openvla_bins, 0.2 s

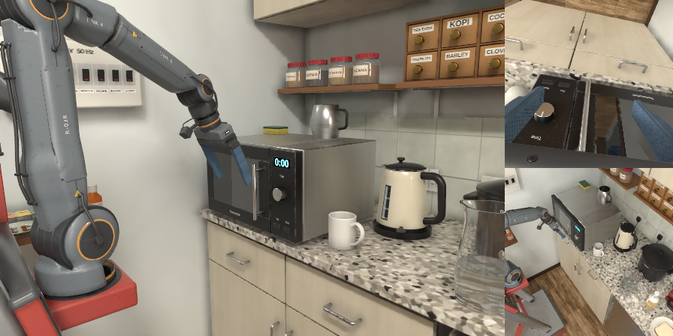R -57 25 1110, 34 84 43, -65 -12 75, 128. Camera 432, -2 -98 -18

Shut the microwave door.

done
